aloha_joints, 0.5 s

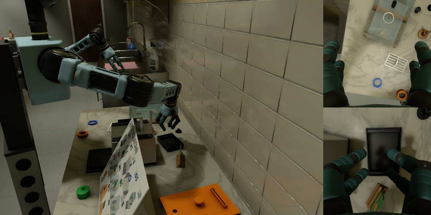R joints 69 42 -87 79 -92 67 -138, 535 -176 875, 3 26 -97, 99 -12 0, 30, tips 19 -24 131, 19 23 130, -19 23 130, -19 -23 130. L joints 34 62 -18 129 -114 96 -56, 470 270 1092, 46 -9 -88, -18 -98 0, 112, tips 19 66 131, 19 -66 131, -19 -66 131, -19 66 131. Torso joints 752. Base. Camera -53 -1116 1423, 47 80 -38, 86 -51 -1
[0.602, 1.090, -0.319, 2.248, -1.995, 1.669, -0.973, 1.00, 0.019, 0.066, 0.131, 0.019, -0.066, 0.131, -0.019, -0.066, 0.131, -0.019, 0.066, 0.131, 1.209, 0.725, -1.510, 1.385, -1.609, 1.165, -2.404, 0.27, 0.019, -0.024, 0.131, 0.019, 0.023, 0.130, -0.019, 0.023, 0.130, -0.019, -0.023, 0.130, 0.752, 0.000, 0.000, 0.000]

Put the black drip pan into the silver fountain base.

[0.602, 1.089, -0.320, 2.247, -1.995, 1.669, -0.973, 1.00, 0.019, 0.066, 0.131, 0.019, -0.066, 0.131, -0.019, -0.066, 0.131, -0.019, 0.066, 0.131, 1.152, 0.726, -1.532, 1.391, -1.640, 1.097, -2.401, 0.29, 0.019, -0.024, 0.131, 0.019, 0.024, 0.131, -0.019, 0.024, 0.131, -0.019, -0.024, 0.131, 0.752, 0.000, 0.000, 0.000]
